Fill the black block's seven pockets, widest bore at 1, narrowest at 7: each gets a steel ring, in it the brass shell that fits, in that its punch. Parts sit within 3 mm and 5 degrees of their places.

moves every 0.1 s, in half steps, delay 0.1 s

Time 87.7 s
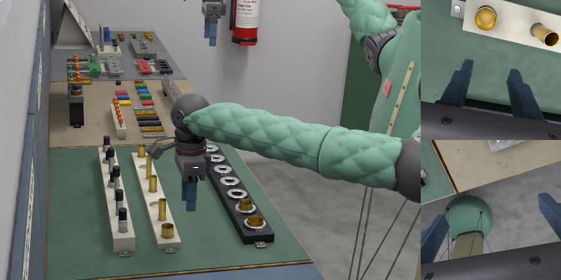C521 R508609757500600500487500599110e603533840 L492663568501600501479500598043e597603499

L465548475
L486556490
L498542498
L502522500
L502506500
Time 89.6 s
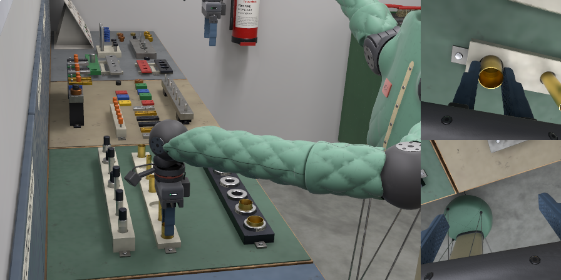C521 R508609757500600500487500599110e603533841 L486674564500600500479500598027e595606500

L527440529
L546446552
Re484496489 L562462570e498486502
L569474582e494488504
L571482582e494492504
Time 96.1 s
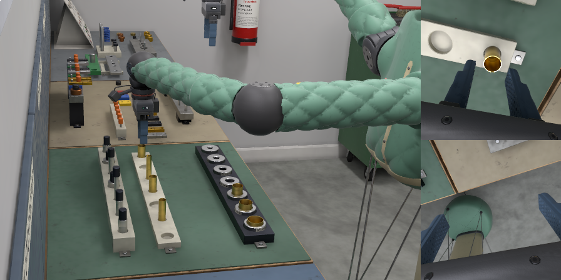C521 R508609758500600500487500599110e603533840 L461668678500600499479501598038e536603575

L502526496
L502508498
hold
hold
hold
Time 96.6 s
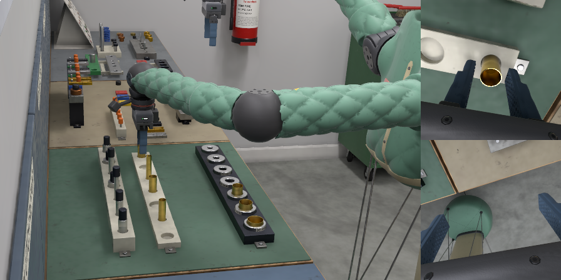C521 R508609758500600500487500599110e603533840 L461674678500600500479500598038e536608576

L502496496500500500480
hold
L502496498
hold
hold
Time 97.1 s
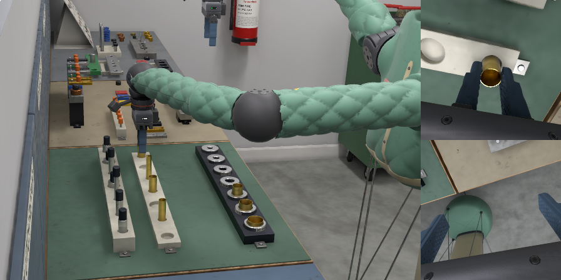C521 R508609757500600500487500599110e603533840 L461674678500600500479500598023e536607576

hold
L502498498502500500494
hold
L502496498500500500500
hold
L504492498
L504480498
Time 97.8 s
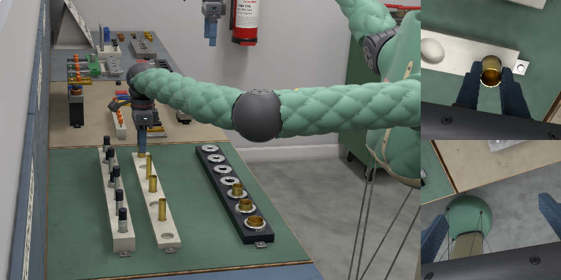C521 R508609757500600500487500599110e603533840 L461674678500600500479500598023e536608576

L506466496
L518450487
L537440473
L560446454
L578462440e526482431
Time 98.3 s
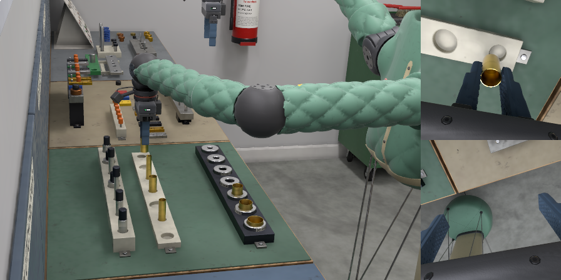C521 R508609758500600500487500599110e603533840 L466664674500600500479500598023e539602567

L586476435
L590480433
L590488433
L590488433
L590492435
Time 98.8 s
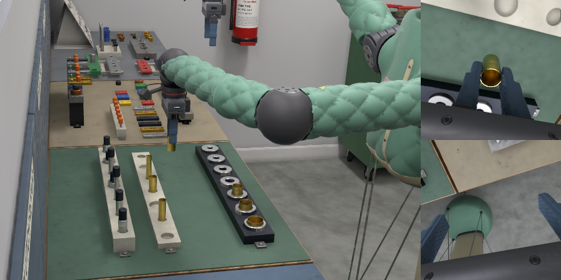C521 R508609757500600500487500599110e603532840 L485659660499600500479500598023e548599549

L592494433
L590496433
L590498431e556500428
L590504433
L588512435
